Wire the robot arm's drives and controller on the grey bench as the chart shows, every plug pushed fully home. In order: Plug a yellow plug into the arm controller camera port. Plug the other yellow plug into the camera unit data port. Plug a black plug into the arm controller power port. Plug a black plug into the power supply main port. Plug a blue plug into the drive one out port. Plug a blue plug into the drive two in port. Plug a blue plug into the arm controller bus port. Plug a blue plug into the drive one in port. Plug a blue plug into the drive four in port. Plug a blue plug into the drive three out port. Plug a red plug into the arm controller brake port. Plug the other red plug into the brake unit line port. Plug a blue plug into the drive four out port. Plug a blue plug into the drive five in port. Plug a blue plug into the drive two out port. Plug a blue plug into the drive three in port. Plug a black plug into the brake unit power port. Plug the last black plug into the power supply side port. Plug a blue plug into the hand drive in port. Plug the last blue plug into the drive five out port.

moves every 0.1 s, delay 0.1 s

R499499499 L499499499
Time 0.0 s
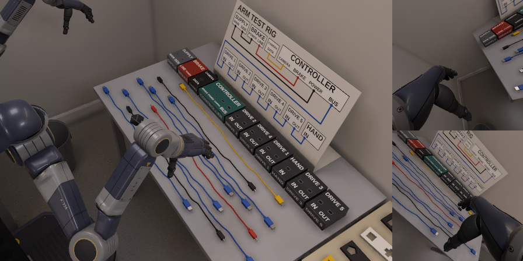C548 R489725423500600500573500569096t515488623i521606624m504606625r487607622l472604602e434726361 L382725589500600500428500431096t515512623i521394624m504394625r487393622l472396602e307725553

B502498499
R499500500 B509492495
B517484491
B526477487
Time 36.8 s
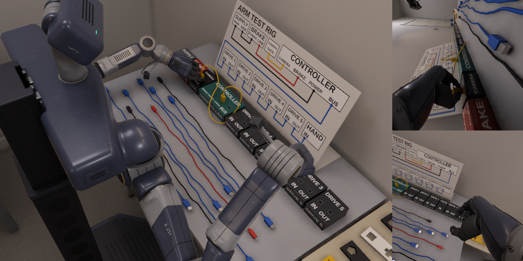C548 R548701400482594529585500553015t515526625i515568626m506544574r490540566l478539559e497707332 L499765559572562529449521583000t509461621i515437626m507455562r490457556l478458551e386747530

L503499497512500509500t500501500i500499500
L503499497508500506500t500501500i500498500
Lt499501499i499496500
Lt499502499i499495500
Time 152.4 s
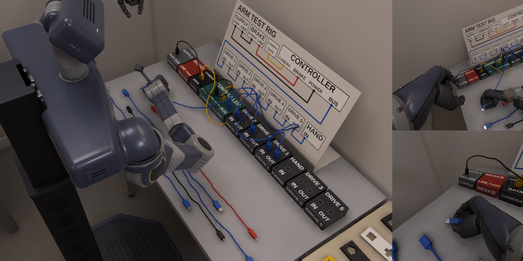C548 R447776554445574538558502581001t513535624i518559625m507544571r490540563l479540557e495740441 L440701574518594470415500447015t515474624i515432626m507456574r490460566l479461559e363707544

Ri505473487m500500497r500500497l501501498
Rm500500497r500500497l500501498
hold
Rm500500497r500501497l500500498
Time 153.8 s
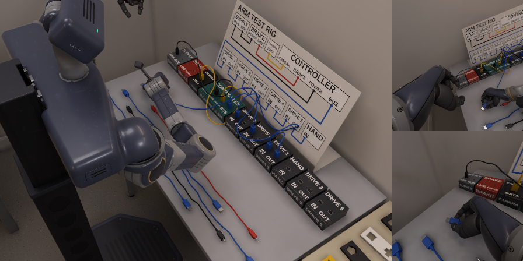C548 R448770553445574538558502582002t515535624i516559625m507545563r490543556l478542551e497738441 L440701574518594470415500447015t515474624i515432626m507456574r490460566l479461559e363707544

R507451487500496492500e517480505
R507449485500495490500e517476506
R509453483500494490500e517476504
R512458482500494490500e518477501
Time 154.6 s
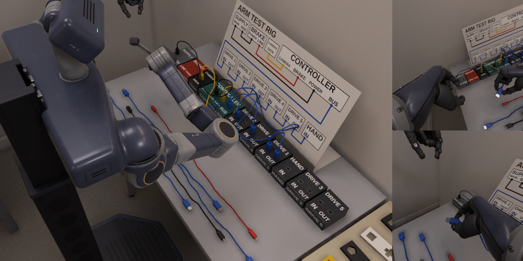C548 R459733539462587531544487589002t516535624i516559625m507545563r490543556l478542551e513722441 L440701574518594470415500447015t515474624i515432626m507456574r490460566l479461559e363708544

R530489467500495489500e522494473
R533494465500495490500e522497467
R536497464500494490500e520500462
R537499464499494490500e518500459
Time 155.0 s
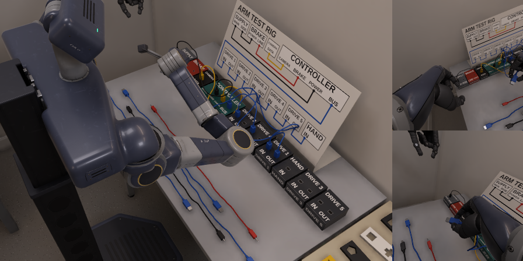C548 R473728525474592529534480592002t516535624i516559625m507545563r490543556l478542551e523719429 L440701574518594470415500447015t515474624i515432626m507456574r490460566l479461559e363707544

R536500464499494490500e515499458
R536499463500495490500e512499456
R536499463500495490500e509500454
R536499463500494489500e505500453
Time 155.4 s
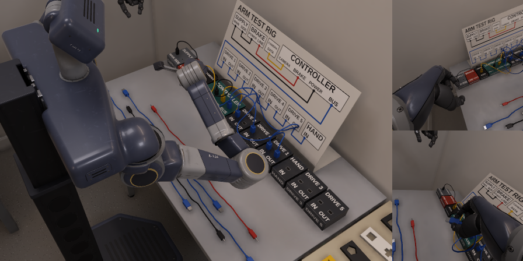C548 R490728509487595528523476594002t516535624i516559625m507545563r490543556l478542551e530719409 L440701574518594470415500447015t515474624i515432626m507456574r490460566l479461559e363708544

R536499463500494489500e501500453
R536499463499495490500e498500453
R536499464499495490500e494501455
R536499464500494490500e490501455
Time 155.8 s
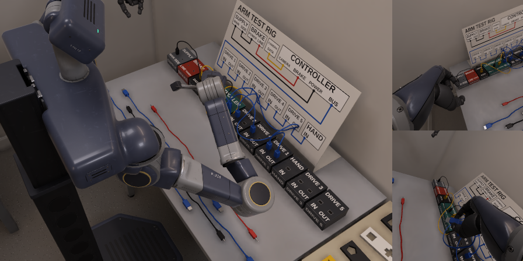C548 R507728492500596527511473596002t516535624i516559625m507545563r490543556l478542551e530720387 L440701574518594470415500447015t515474624i515432626m507456574r490460566l479461559e363708544

R536500463500494490500e487501457
R536500463500495490500e484503460
R537500463500495489500e482503465
R537499463500494489500
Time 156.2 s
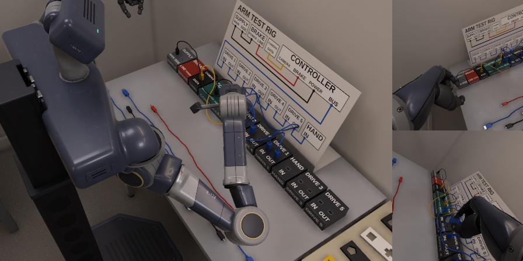C548 R523728476513595528498472596002t516535624i516559625m507545563r490543556l478542551e524721368 L440701574518594470415500447015t515474624i515432626m507456574r490460566l479461559e363708544

R536499463500494490500
R536500464499495490500
R536500464499495489500e484503481
R536500463500494489500e485502483
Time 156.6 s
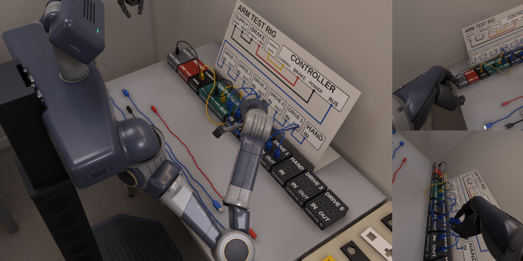C548 R540728460525592529486474595002t516535624i516559625m507545563r490543556l478542551e515723356 L440701574518594470415500447015t515474624i515432626m507456574r490460566l479461559e363708544

R536500463500494489500
R537500463500495489500
R536500464499495490500
R535501465499494490500e496498495
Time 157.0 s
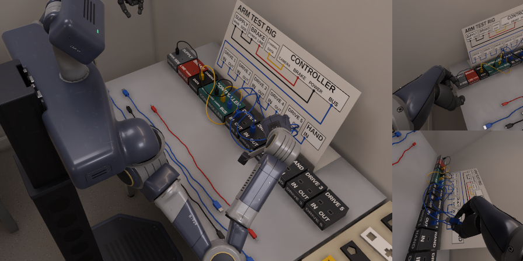C548 R557727444538587532474477594002t516535624i516559625m507545563r490543556l478542551e509725350 L440701574518594470415500447015t515474624i515432626m507456574r490460566l479461559e363708544

R533505467500494489500e496500496
R530510471500495489500e495504498
R525514475500495490500e496506501
R522519479500495489500e495509503
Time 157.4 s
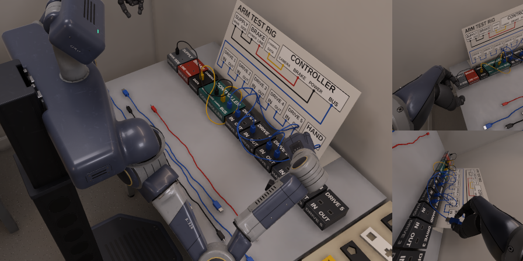C548 R573730430548580536462482591002t516535624i516559625m507545563r490543556l478542551e507726348 L440701574518594470415500447015t515474624i515432626m507456574r490460566l479461559e363708544

R516528486500495489500t502528488e493514505
R510536492499495490500e490519507
R506542497499495490500e488521509
R504543500500496491500e487521510
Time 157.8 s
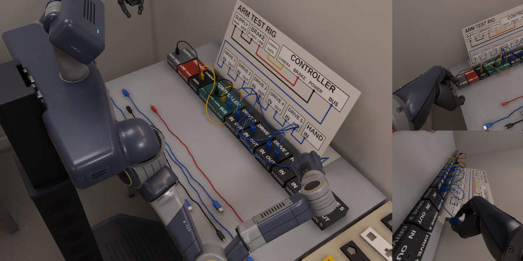C548 R581742424557572540453488587002t515535624i516559625m507545563r490543556l478542551e503733350 L440701574518594470415500447015t515474624i515432626m507456574r490460566l479461559e363708544

R504535503500498495500e493514509
R505525504
R504512502
R501503500500500500500
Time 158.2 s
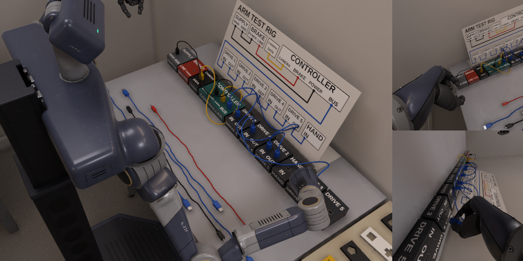C548 R583758425561567542449493585002t515535624i516559625m507545563r490543556l478542551e500739354 L440701574518594470415500447015t515474624i515432626m507456574r490460566l479461559e363707544

hold
hold
hold
hold
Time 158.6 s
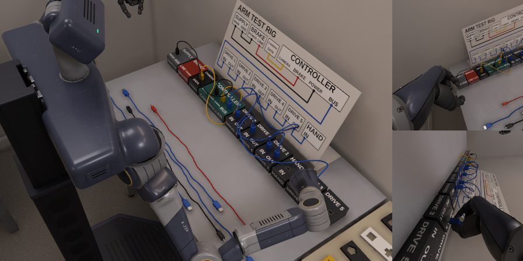C548 R584759425561567542449493585002t515535624i516559625m507545563r490543556l478542551e500739355 L440701574518594470415500447015t515474624i515432626m507456574r490460566l479461559e363707544

hold
R499500501
R498502502499500499500
hold
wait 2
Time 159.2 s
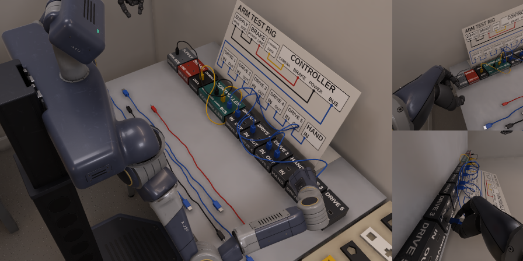C548 R583759426561567542449494586002t515535624i516559625m507545563r490543556l478542551e500740355 L440701574518594470415500447015t515474624i515432626m507456574r490460566l479461559e363707544

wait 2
R499500499
R499501499
R499503499
R500504499
R500505499
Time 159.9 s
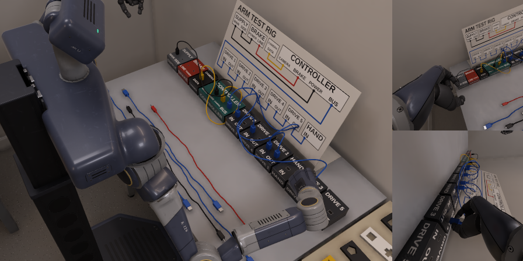C548 R583760426561567542449494586002t515535624i516559625m507545563r490543556l478542551e499740355 L440701574518594470415500447015t515474624i515432626m507456574r490460566l479461559e363707544

hold
hold
hold
R500503499500500501500t506534483i507467482
R501503499501500502500t506535482i507465481
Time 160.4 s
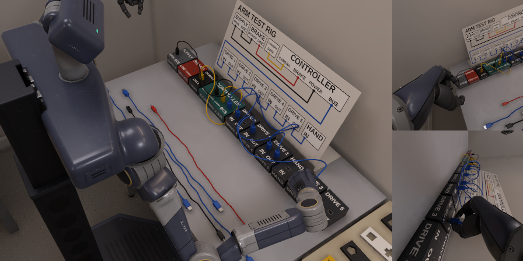C548 R583761426561567542448494585002t514535624i516559625m507545563r490543556l478542551e499740355 L440701574518594470415500447015t515474624i515432626m507456574r490460566l479461559e363707544

R501505498502500503500
R502508497504500503500t506535482
R503509497505500503500
R502512497504500504500
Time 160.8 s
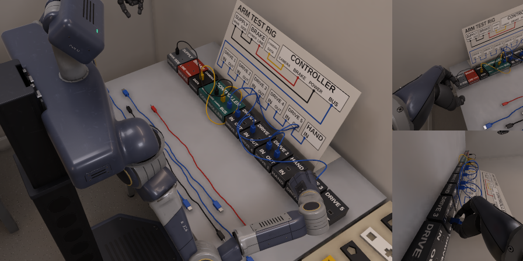C548 R584762425559567545449489585001t514536623i516560625m507545563r490543556l478542551e499741356 L440701574518594470415500447015t515474624i515432626m507456574r490460566l479461559e363707544

R503514497503500504500
R504516497503500503500
R504515497t507533483i508463479
R504511497500500502500
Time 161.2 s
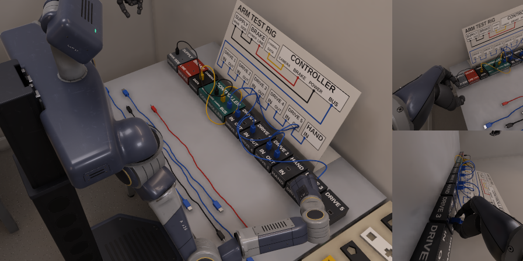C548 R584764425556566550449481584000t512538622i516562626m507545563r490543556l478542551e500742358 L439701574518594470415500447015t515474624i515432626m507456574r490460566l479461559e363707544

hold
hold
R500504502492501496500t507523490i506468486
R497499504486501492500t502508497i502488497e497495491
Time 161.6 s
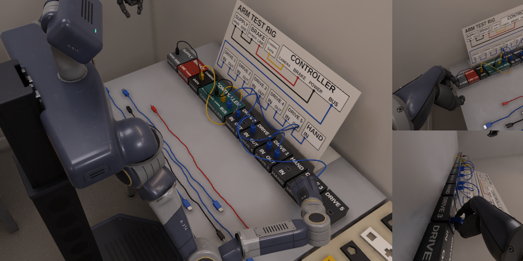C548 R584764425555566551449479583000t510540621i515564626m507545563r490543556l478542551e500742358 L439701574518594470415500447015t515474624i515432626m507456574r490460566l479461559e363707544

R498499504490500495500t499500500i500501500
Rt499500499i500503500
Rt499499499i500504500
Rt500498499i500504500
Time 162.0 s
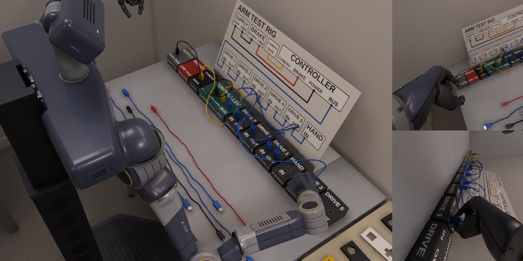C548 R584764425560568541448494585003t511537622i515565626m507545563r490543556l478542551e499740355 L440701574518594470415500447015t515474624i515432626m507456574r490460566l479461559e363707544

Rt502491501m500498503r500498504l501498502
Rt504490502i500501499m500498507r500499503l500499503
Rt504492502m499498508r500498506l500498506
R495494496t502497501m499500506r500499504
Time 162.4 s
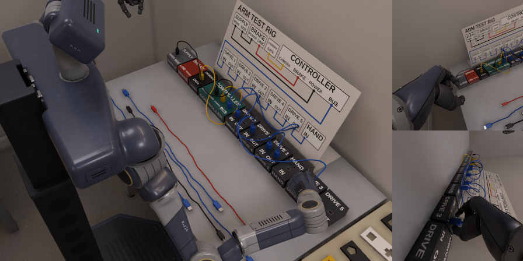C548 R583764426560568542448494585012t512529623i515568626m507543566r490542558l479540553e499740356 L440701574518594470415500447015t515474624i515432626m507456574r490460566l479461559e363707544

R489486492m500500502r500500504l500500503
R486476490500501502500i500499500m500500502r500500502l501500502
R486468490499503504500m500500502r500500502
R485461492498506508500r500500502e503485485
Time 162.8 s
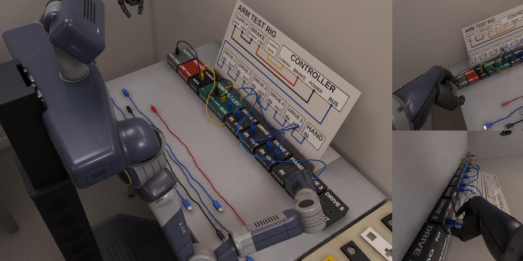C548 R580758423559569541449493586015t514525624i515569625m506543572r490541563l478540558e497740353 L440701574518594470415500447015t515474624i515432626m507456574r490460566l479461559e363707544

R484457494498508512500m500501501r500500502l500500501e507478483
R481458500498509513500m500501501r500499501e509478486
R477462507498510514500r500499501e509480489
R473468514499511514500e509481492
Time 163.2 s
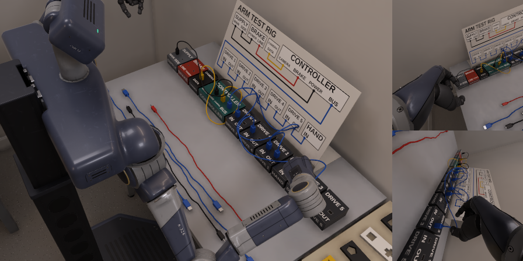C548 R572740421552579532460489591015t514526624i515568625m506543574r490541566l479539559e499732346 L440701574518594470415500447015t515474624i515432626m507456574r490460566l479461559e363707544

R470473519499511513500
R467480524499511513500
R464487529499511513500
R463493533499511513500e514488504
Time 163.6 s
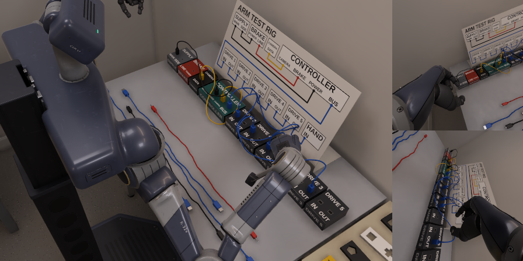C548 R559729429539589522479485597015t514526624i515568625m506543574r490540566l479539560e503725344 L440701574518594470415500447015t515474624i515432626m507456574r490460566l479461559e363707544

R462497534500512513500e515488506
R461501534500512513500e517491511
R460504534501512513500e518493515
R461505534501512512500
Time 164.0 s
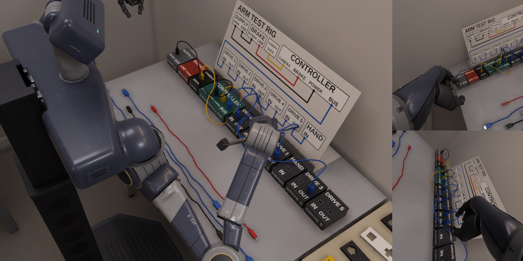C548 R541728444524596515499485599015t514526624i515568625m506543574r490540566l479539560e510720347 L440701574518594470415500447015t515474624i515432626m507456574r490460566l479461559e363707544

R461506534502512512500
R461507533502513512500
R461507533502513512500
R461508533503512512500e520503538
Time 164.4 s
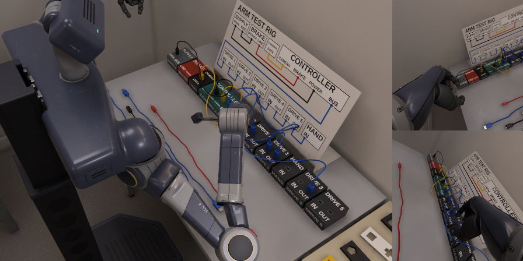C548 R524731460509599513521485597015t514526624i515568625m506543574r490540566l479539560e519718357 L440701574518594470415500447015t515474624i515432626m507456574r490460566l479461559e363707544

R461510533504512512500e516506541
R461511532504513512500
R461512532504513511500
R461513532505512511500
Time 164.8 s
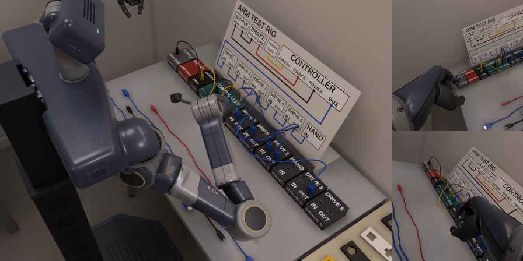C548 R506735475494598518541486590015t514526624i515568625m506543574r490540566l479539560e527721376 L440701574518594470415500447015t515474624i515432626m507456574r490460566l479461559e363707544

R462514531506512512500e495519546
R462514531506512512500e490520545
R462514531506512511500e485521544
R463515531506512511500e480522540
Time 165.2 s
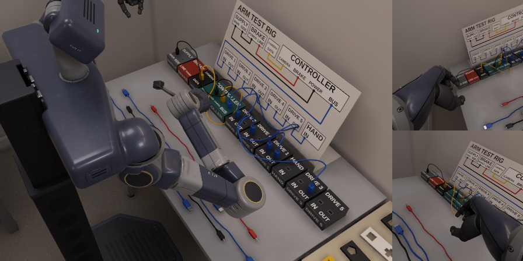C548 R488741490481594527559489580015t514526624i515568625m506543574r490540566l479539560e526729398 L440701574518594470415500447015t515474624i515432626m507456574r490460566l479461559e363707544

R463516530507511511500e477522535
R464517529508511511500e475522529
R466519528508511512500e473521523
R472524524507510512500e473522512
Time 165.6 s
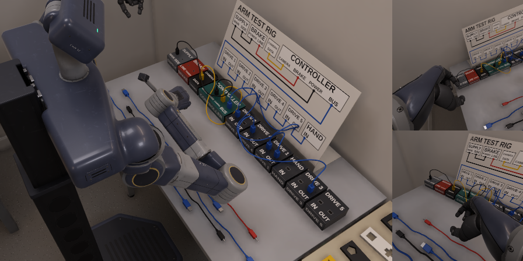C548 R471748505472587541574493567015t514526624i515568625m506543574r490540566l479539560e516739414 L440701574518594470415500447015t515474624i515432626m507456574r490460566l479461559e363707544

R479530519508510512500e474523500
R485535516507508510500e478520493
R490537514505505506500e481516492
R494527508503503503500e488510495
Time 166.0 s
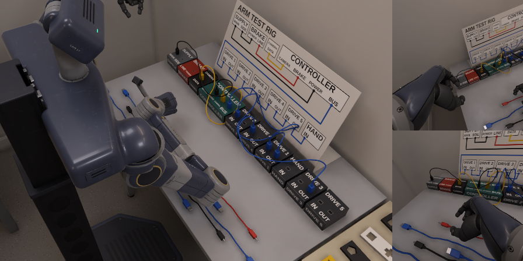C548 R461761516465577554583500555015t514526624i515568625m506543574r490540566l479539560e504748416 L440701574518594470415500447015t515474624i515432626m507456574r490460566l479461559e363707544

R498511502e496504498
Re499500499
hold
hold
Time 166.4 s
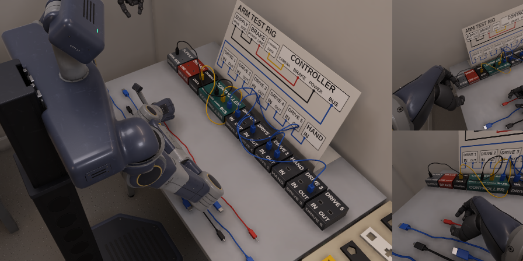C548 R459768518464574556585501553015t514526624i515568625m506543574r490540566l479539560e501751415 L440701574518594470415500447015t515474624i515432626m507456574r490460566l479461559e363707544

hold
R496504509
R492509518500499500500t501507499i501494499m500500499r500500499l500500499
R492510517t501503500i500498500m500500501r499500500l501500500
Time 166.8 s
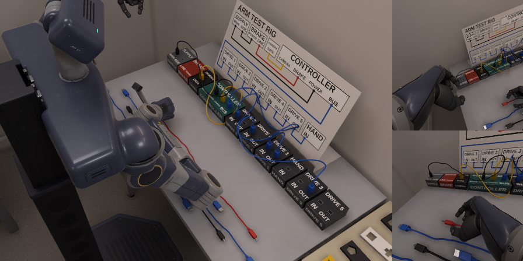C548 R458770521464574556585501553014t515526624i515568625m506543574r490540566l479539560e501751416 L440701574518594470415500447015t515474624i515432626m507456574r490460566l479461559e363707544

R495510511t501505499i500495499m500500499r500500499l500500499
R498510504t500500501i499500501m500500501r500500501l500500501
R499509500t500502501i500498501
R499505499t500502501i500497501
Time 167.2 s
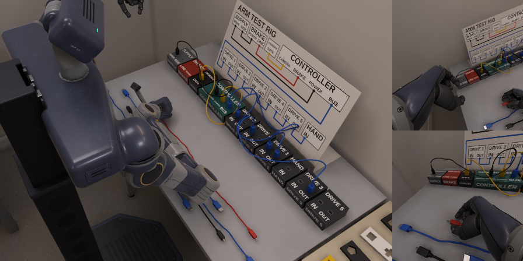C548 R456775526463574556584501554008t515530624i515564625m507543574r490540566l478539559e499750420 L440701574518594470415500447015t515474624i515432626m507456574r490460566l479461559e363707544

Rt500505500i501494500e503498502
R500500498t500505500i501493500
Rt500505500i501494500
Rt500503499i500496499
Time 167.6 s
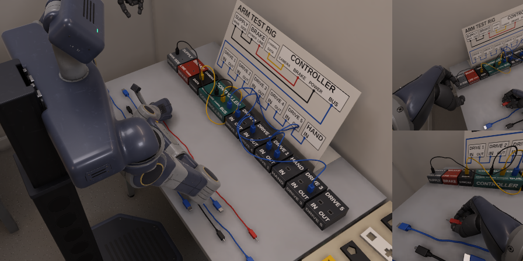C548 R456776526463574556584501554002t516534625i516559626m506543575r490540567l478539560e499750420 L440701574518594470415500447015t515474624i515432626m507456574r490460566l479461559e363707544

Rt501512496i502487495m500500498r500500498l501500498
Rt502521491i504479490m500500497r500500497l501500497
Rt502526489i504476488m500500497r500500497
Rm500500497r500500497l501500497
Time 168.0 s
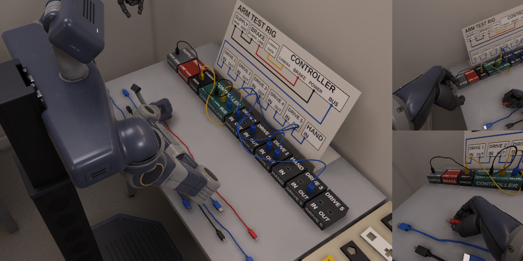C548 R456776525463574556584501554000t515536624i519557626m506543572r490540564l479539558e499750420 L440701574518594470415500447015t515474624i515432626m507456574r490460566l479461559e363707544

Rt504524490i502475488m500500497r500500497
R500497499m500500497r500500497l500500498
R500487499t505524490m500500497r500500497l500500498
R500475499499499500500
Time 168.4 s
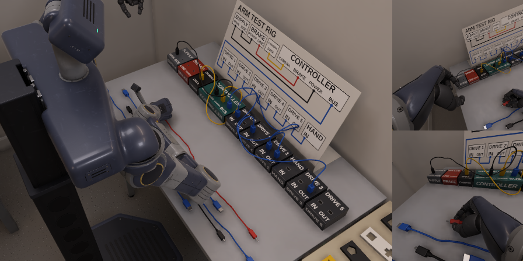C548 R456775525464574556584501554000t514536624i516557625m507543569r490540561l479539555e499750420 L440701574518594470415500447015t515474624i515432626m507456574r490460566l479461559e363707544

R500468499497496499500t506525490m500500497r500501497l500501498
R500465499495493497500e515480519
R501465499493489495500m500500497l500501498e519473521
R501466499492486494500i505476489m500501498r500501499e519471521
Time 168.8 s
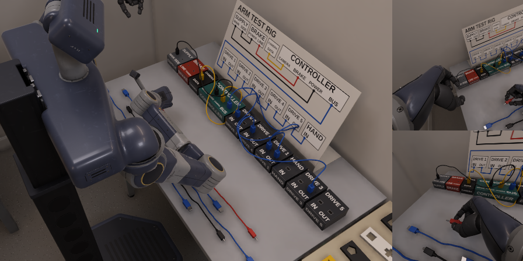C548 R457761525462579549580502560000t515536624i516557625m507544565r490541558l479540553e503745426 L440701574518594470415500447015t515474624i515432626m507456574r490460566l479461559e363707544

R501467499492485494500e517470520
R500467499492485494500e514470519
R500467499493484494500m500501499r499501499l500501499e512470517
R501468499494484494500e511470514
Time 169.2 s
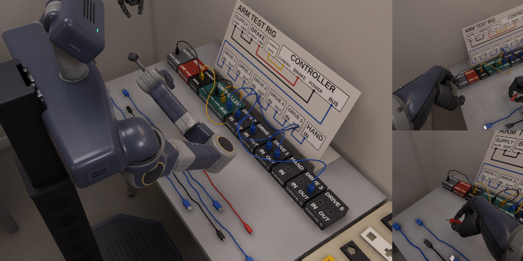C548 R457746525461587529564503576000t516536624i516557625m507545564r490541557l478541552e510732435 L440701574518594470415500447015t515474624i515432626m507456574r490460566l479461559e363707544

R504471500495484494500e509472512
R506474501495484494500e509474509
R509478502496484494500
R512481504498483494500
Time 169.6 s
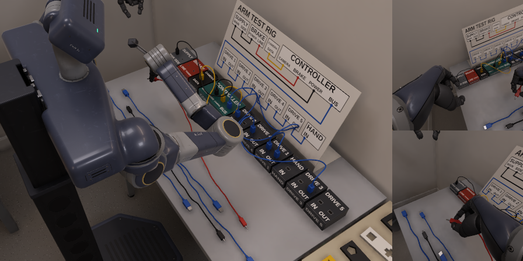C548 R459734525464592512544505590000t516536624i516557625m507545563r490542556l478542551e515719440 L440701574518594470415500447015t515474624i515432626m507456574r490460566l479461559e363708544

R516485506499483493500
R520488507500484492500
R523492508501485492500
R525496509503485491500
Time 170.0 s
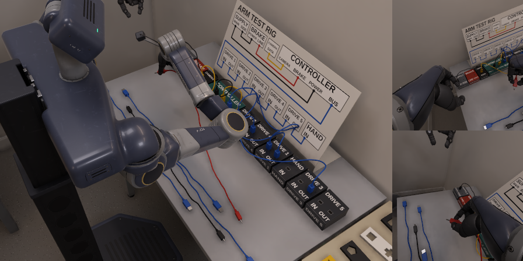C548 R467729528473596503520503598000t516536624i516557625m507545563r490542556l478542551e517712441 L440701574518594470415500447015t515474624i515432626m507456574r490460566l479461559e363707544

R526498510504485490500
R527499510505486489500t503525490r500501499e506492496
R528498509506488489500
R527498509506488488500
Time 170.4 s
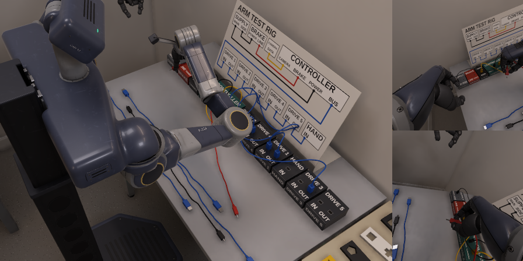C548 R480728533487599504498496600000t516536624i516557625m507545563r490543556l478542551e520708440 L440701574518594470415500447015t515474624i515432626m507456574r490460566l479461559e363708544

R527498509507489487500
R527499508508490487500
R525501508508491487500
R524503507508492486500
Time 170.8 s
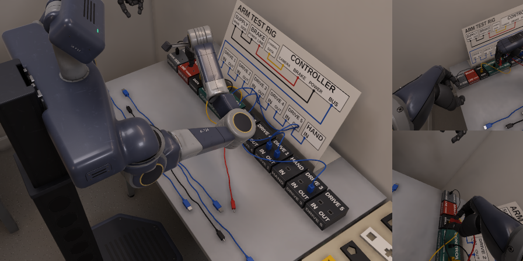C548 R493728538505599514480488597000t516536624i516557625m507545563r490543556l478542551e522708437 L440701574518594470415500447015t515474624i515432626m507456574r490460566l479461559e363707544

R521505506508493485500
R517509505508493485500e504503492
R513514504508494485500t502525489
R511517502508495485500
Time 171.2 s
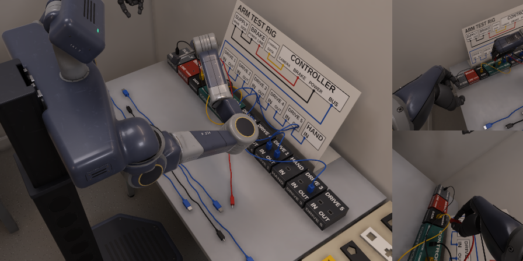C548 R503731541525593527466483592000t516536624i516557625m507545563r490543555l478542551e524709434 L440701574518594470415500447015t515474624i515432626m507456574r490460566l479461559e363707544

R507521501508495485500
R504524500508496484500
R501527499508496484500
R500529499507497484500
